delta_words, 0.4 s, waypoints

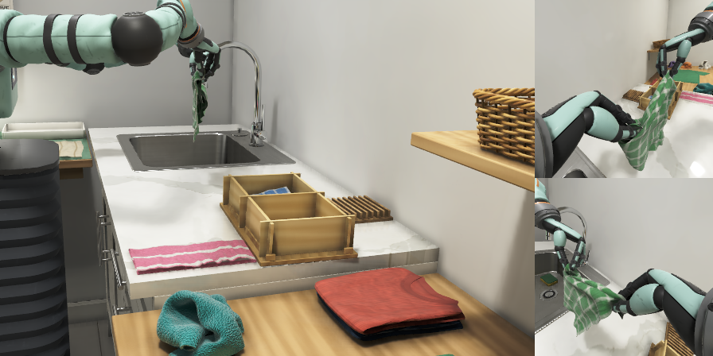R -154 142 1469, -14 90 42, 84 -12 52, 0, tips 13 35 105, 18 44 106, 4 42 106. L -185 172 1623, -9 78 -62, -96 9 25, 0, tips 13 -30 106, 20 -41 105, 4 -43 107. Base. Camera 443, 1 27 96, 100 -3 0

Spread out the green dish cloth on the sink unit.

R right 1 up 9 tipnear 2 cw 1 tipright 2 open 1t501513496i498490496m500496498 L left 1 down 4 away 4 tipnear 2 ccw 1 tipleft 1t501483494i497509496m500508496 B500500500
